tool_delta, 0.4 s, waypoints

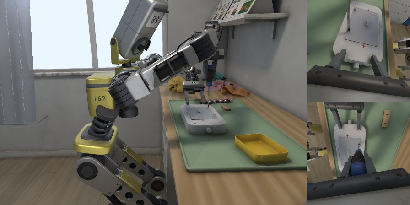R 254 173 1063, -1 100 1, 96 0 28, 29. L 207 320 1145, 1 66 -75, -100 0 -2, 70. Base. Camera 383, -1 27 96, 100 2 0

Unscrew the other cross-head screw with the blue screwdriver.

R499499503500500391471 L494501505499498500500 B500500500
